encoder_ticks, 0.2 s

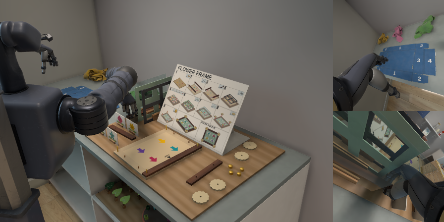R joints 93 6 -117 45 101 -108 164, 603 -178 52, 1 0 -100, -63 -78 -1, 20, tips 15 29 125, 25 64 126, 6 64 125, -10 41 59, -21 40 54. L joints 90 43 -59 97 65 -97 45, 596 216 300, 0 0 -100, -100 0 0, 96, tips 15 12 123, 21 -106 124, 4 -106 125, -13 -107 122, -28 -104 102. Torso joints 622. Base. Camera -721 -633 748, 88 18 -44, 18 -98 -5
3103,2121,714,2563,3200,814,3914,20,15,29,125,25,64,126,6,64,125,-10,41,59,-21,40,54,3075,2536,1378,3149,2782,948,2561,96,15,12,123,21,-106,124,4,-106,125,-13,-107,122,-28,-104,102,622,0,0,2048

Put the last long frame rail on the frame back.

3127,2123,705,2573,3219,804,3914,5,19,65,109,21,45,119,5,47,117,-10,41,58,-21,40,53,3073,2537,1377,3150,2781,949,2562,96,15,12,123,21,-106,124,4,-106,125,-13,-107,122,-28,-104,102,624,0,0,2048
